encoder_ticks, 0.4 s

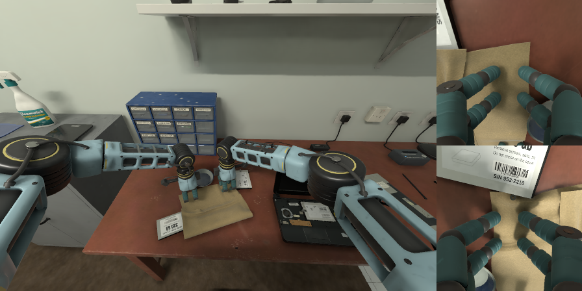R joints 85 7 -106 59 94 -73 -145, 547 -27 15, 0 0 -100, -96 -30 0, 19, tips 19 -17 131, 19 18 131, -19 18 131, -19 -17 131. L joints 97 28 -119 90 -83 64 76, 494 124 21, 0 0 -100, 96 30 0, 19, tips 19 18 131, 19 -18 131, -19 -18 131, -19 18 131. Torso joints 616. Base. Camera 140 2 580, 77 1 -63, 2 -100 0
3012,2122,841,2718,3116,1218,403,19,19,-17,131,19,18,131,-19,18,131,-19,-17,131,3147,2368,694,3067,1098,2777,2909,19,19,18,131,19,-18,131,-19,-18,131,-19,18,131,616,0,0,2048

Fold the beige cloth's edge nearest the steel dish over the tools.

3009,2120,840,2713,3115,1220,401,14,19,-14,131,19,14,131,-19,14,131,-19,-13,131,3135,2362,691,3057,1093,2769,2908,19,19,18,131,19,-18,131,-19,-18,131,-19,18,131,615,0,0,2048
